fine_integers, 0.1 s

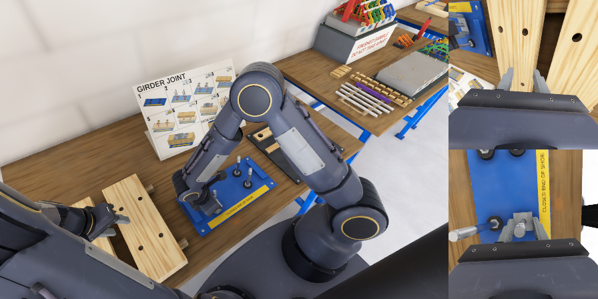R 362 -28 18, 0 -38 -93, -100 -1 0, 39. L 429 253 97, 11 -42 -90, 5 91 -42, 42. Base. Camera 43 192 760, 51 -41 -76, -59 -80 3
36152,-2778,1818,20146,-20012,3961,3918,42885,25282,9672,323,29511,-6582,4191,0,0,0

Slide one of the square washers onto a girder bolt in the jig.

36124,-2753,1763,20149,-20009,3945,5318,42886,25300,9662,325,29515,-6566,4191,0,-1,0
